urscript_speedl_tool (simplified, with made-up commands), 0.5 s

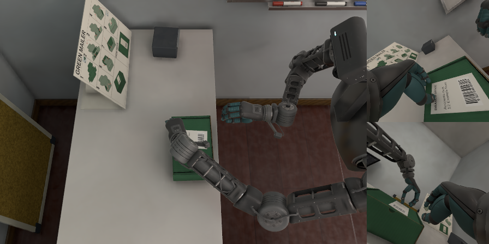R 163 1235 621, -82 57 3, -57 -82 1, 18, tips 15 30 124, 21 63 125, 4 63 125, -12 64 121. L -23 1271 578, -4 99 16, 27 17 -95, 32, tips 15 -23 124, 21 -70 125, 4 -70 125, -13 -71 122. Base. Camera 2147, 0 90 44, 100 0 0

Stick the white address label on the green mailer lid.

right: speedl(in_tool([0.000, 0.000, 0.000, 0.00, 0.00, 0.00]), a=5)
right: rq_move(208)
right: set_thumb([0.000, 0.000, 0.000])
right: set_index([0.000, 0.000, 0.000])
right: set_middle([0.000, 0.000, 0.000])
right: set_ring([0.000, 0.000, 0.000])
left: speedl(in_tool([0.000, 0.002, 0.011, 0.00, 0.00, 0.00]), a=5)
left: rq_move(170)
left: set_thumb([-0.006, 0.000, 0.001])
left: set_index([0.000, 0.000, 0.000])
left: set_middle([0.000, 0.000, 0.000])
left: set_ring([0.000, 0.000, 0.000])
set_base([0.000, 0.000, 0.000])
